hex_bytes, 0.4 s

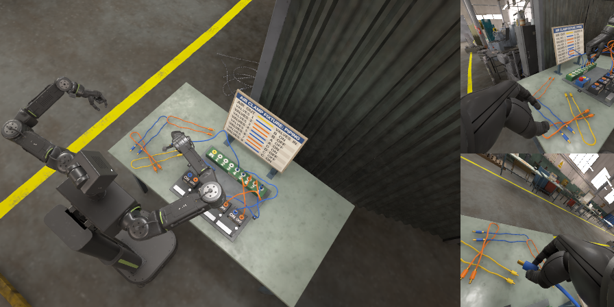R -151 1377 682, -10 99 -2, -23 -1 97, 4, tips 15 28 104, 13 49 105, 6 38 52, -9 36 47, -19 35 43. L -531 1336 848, 34 82 -46, -80 0 -60, 14, tips 12 -21 104, 13 -58 105, 5 -36 62, -9 -34 55, -18 -33 50. Base. Camera 1652, 9 90 42, 100 -10 0

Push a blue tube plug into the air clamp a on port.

80A7F87FB800800800FFF80080080080080080080080080080080080080080080080680D7FF800800800D47800800800800800800800800800800800800800800800800800800
